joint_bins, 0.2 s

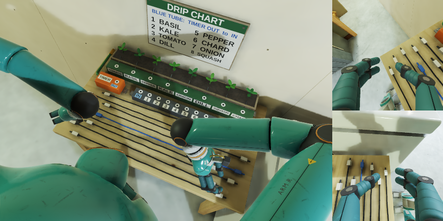R joints 92 49 -104 123 86 -99 -87, 288 -260 864, -14 -62 -77, -99 2 16, 33, tips 0 -26 146, 12 24 147, -12 24 147. L joints 80 58 -94 133 -113 109 61, 300 299 864, 6 62 -79, 83 -47 -31, 34, tips 0 26 145, 12 -25 146, -12 -25 146. Torso joints 481. Base. Camera 91 -140 1567, 45 15 -88, 38 -92 3

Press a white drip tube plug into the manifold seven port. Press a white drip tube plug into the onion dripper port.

121 124 114 132 108 128 112 67 128 128 128 128 128 128 128 128 128 131 113 111 118 130 126 156 69 128 128 128 128 128 128 128 128 128 128 128 128 128
